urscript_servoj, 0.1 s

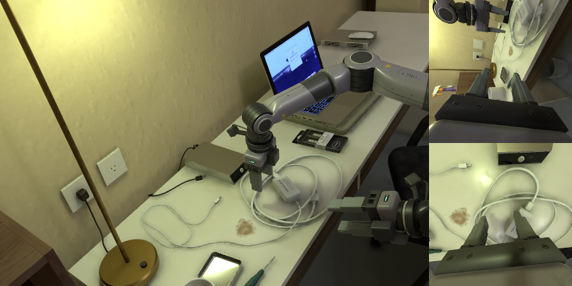R joints 102 59 -108 77 -89 84 57, 504 -454 76, 3 -11 -99, -63 -77 7, 57. L joints 97 -8 -105 108 -162 71 13, 391 -194 155, 72 -60 -34, -28 21 -94, 50. Torso joints 240. Camera 616 358 780, -1 -83 -56, -98 13 -18
servoj([1.7855, 1.0272, -1.8881, 1.3500, -1.5497, 1.4683, 0.9903]) # right
rq_move(101) # right
servoj([1.6963, -0.1476, -1.8306, 1.8859, -2.8290, 1.2385, 0.2277]) # left
rq_move(119) # left
set_torso([0.240])

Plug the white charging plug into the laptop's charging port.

servoj([1.7743, 0.9955, -1.8809, 1.2995, -1.5697, 1.4470, 0.8187]) # right
